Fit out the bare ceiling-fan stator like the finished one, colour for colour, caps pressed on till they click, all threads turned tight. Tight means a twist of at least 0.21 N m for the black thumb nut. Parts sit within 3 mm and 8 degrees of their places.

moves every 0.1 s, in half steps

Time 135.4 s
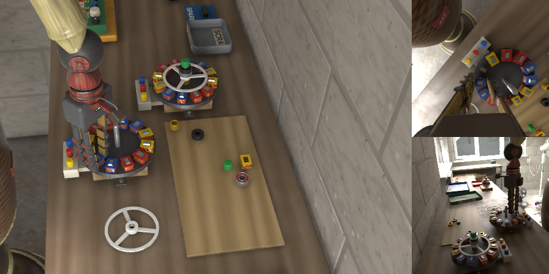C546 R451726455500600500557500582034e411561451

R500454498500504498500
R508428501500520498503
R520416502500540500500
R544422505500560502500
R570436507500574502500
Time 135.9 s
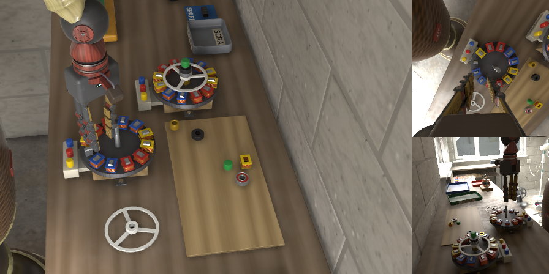C546 R457709456500600500580500560036e400552451

R589460511500580502500
R599480513500580500500
R599500513500578500500
R597508512500578498500
R595516512500580498500
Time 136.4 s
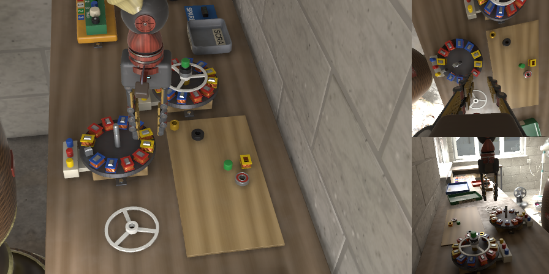C546 R482707459499600500600501495037e413557452

R595520510500580498500
R595526510500580498500
R593530512500580498500
R593532512500578498500
R591534512500578498500
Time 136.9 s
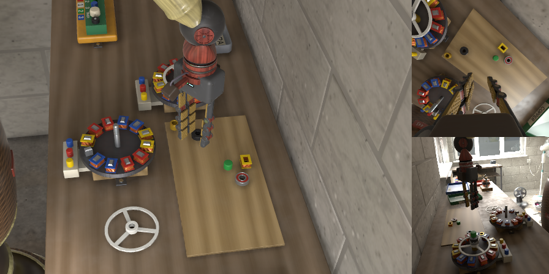C546 R507715462499600500573501432037e432569454

R591536512500580498500
R589536511500578498500
R583538511500570496500
R575534510500560496500
R559528508500542498500
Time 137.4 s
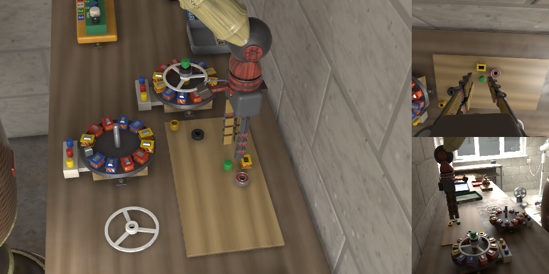C546 R528725464499600500521500402037e448585456

R544518505500524498500
R522510502
R508502501
hold
hold
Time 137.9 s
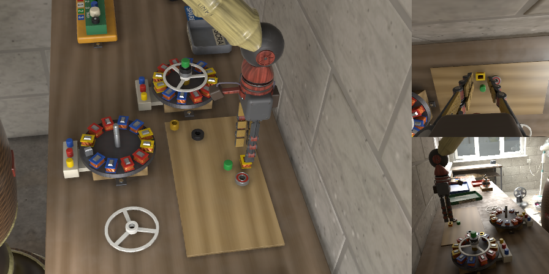C546 R533727465500600500514500401037e452590456

hold
R498512500
R500526500
R498534500
R500530500500500500485
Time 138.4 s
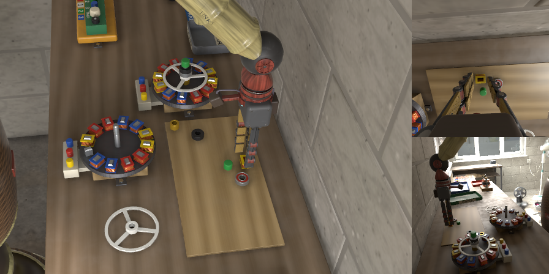C546 R533733465499600500515500401037e454593456

R498520500
R496512500
R498502500500500498500
hold
hold
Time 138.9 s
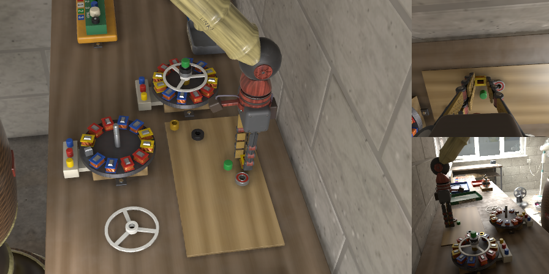C546 R533735465500600500515500401028e455595456

hold
hold
hold
R498476498
R494454499
R482430498500496500500
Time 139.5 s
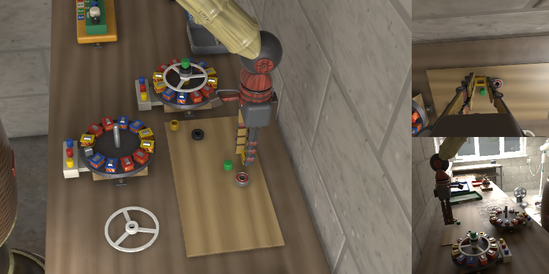C546 R533730465500600500515500401027e453593456

R460424498500486500500
R434426495500468500500
R410436494500450502500
R396446495500438502500
R394450495500434502500
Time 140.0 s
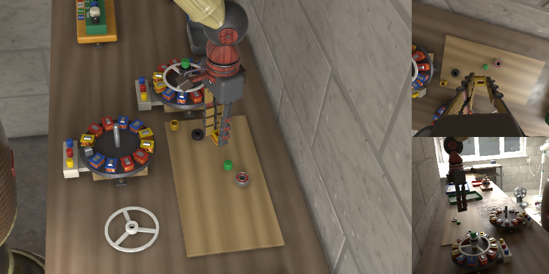C546 R514714464501600500550500413027e438574455

R390454494500432502500
R388458492500432502500
R388462494500432502500
R386466494498432502500
R386470494498432502500
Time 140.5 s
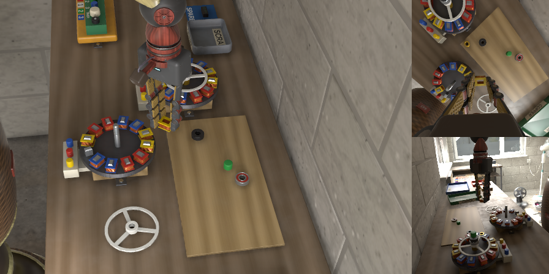C546 R489705463501600500587499451027e417559454

R384476492500434502500
R384486492500434502500
R384496492500434502500
R386514492500432502500
R392532493500434502500
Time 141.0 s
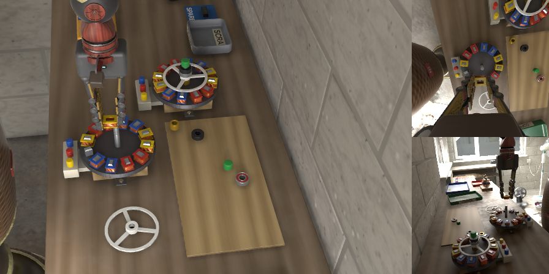C546 R457704461501600500599499513027e397550452

R416552495500442502500
R440564496500452502500
R468562497500468502500
R486550497500484500500
R496526498
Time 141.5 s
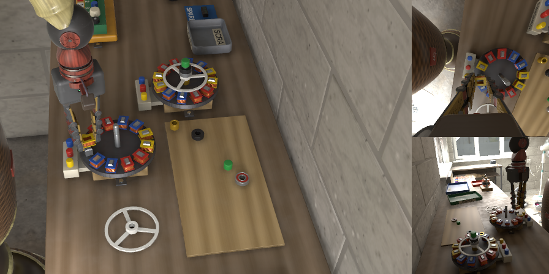C546 R446719461500600500591500542027e401555454

R494508497
hold
R498496498500500500500
hold
hold
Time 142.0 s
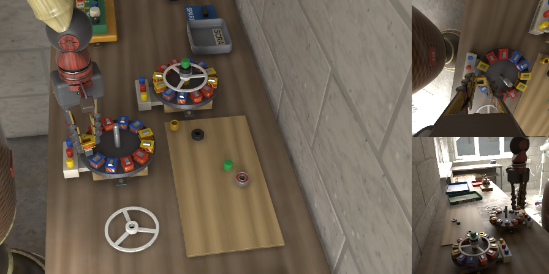C546 R446719461500600500591500542027e402556454

hold
hold
hold
R498502500
R498508500
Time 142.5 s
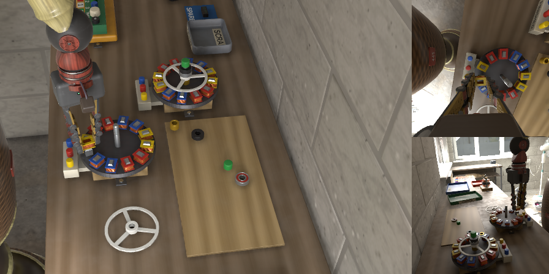C546 R446720461500600500591500542027e402556454

R498514498
R500514498
R498520498
R498524498
R498520498
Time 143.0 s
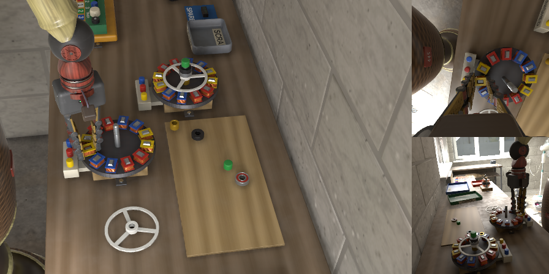C546 R446726461500600500591500542027e407559455

R500510498500500498510
R498502500500500500506
R498498500500500500500
hold
hold
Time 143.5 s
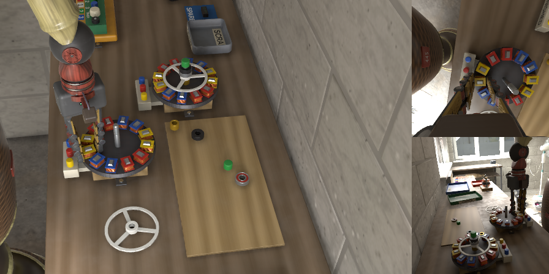C546 R446726461500600500591500542034e408560455

hold
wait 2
R498476498
R500452498500500500497
R506424503
R513410509
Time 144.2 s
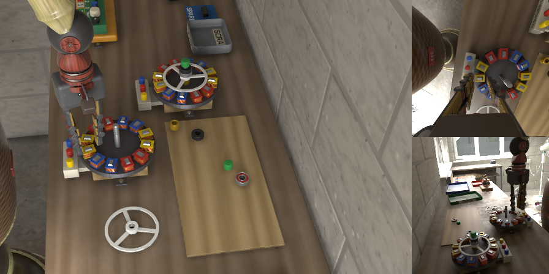C546 R447721461500600500591500542034e401555454

R539410528500502500500
R564426545
R586460559
R596494566502502502500
R594522566
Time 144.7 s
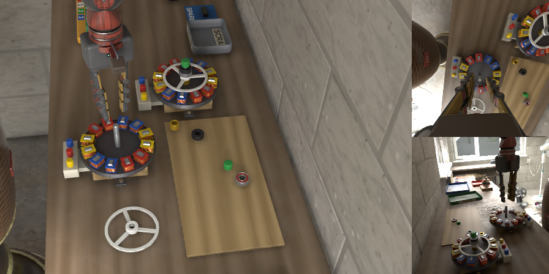C546 R463705473500600499591501541031e402552457

R590536564
R584550559500502498500
R580560557
R571566550502502498500
R560564541
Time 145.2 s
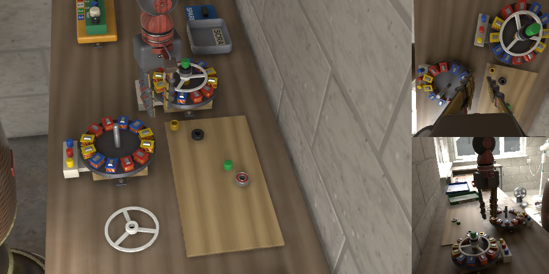C546 R485718488499600499592502540031e424566467

R543554529502502496500
R528540519
R513520509
R504508502
hold
